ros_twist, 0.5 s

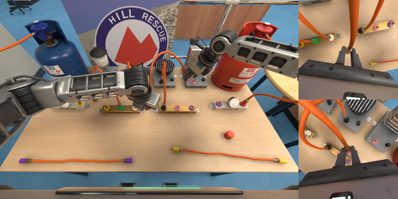R 535 -179 918, 24 27 -93, 74 -68 0, 17. L 398 9 883, 26 -12 -96, -42 -91 0, 17. Base. Head 0 54. Camera 113 0 1323, 58 0 -81, 0 -100 0

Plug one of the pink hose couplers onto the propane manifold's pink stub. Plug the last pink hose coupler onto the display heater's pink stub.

right_twist: {linear: {x: 0.126, y: -0.128, z: -0.031}, angular: {x: 0.40, y: -0.44, z: -0.36}}
right_gripper: {position: 0.000}
left_twist: {linear: {x: 0.060, y: -0.210, z: 0.012}, angular: {x: -0.13, y: -0.50, z: 0.51}}
left_gripper: {position: 0.000}
cmd_vel: {linear: {x: 0.000, y: 0.000}, angular: {z: 0.000}}
head: {pan: 0.00, tilt: 0.00}
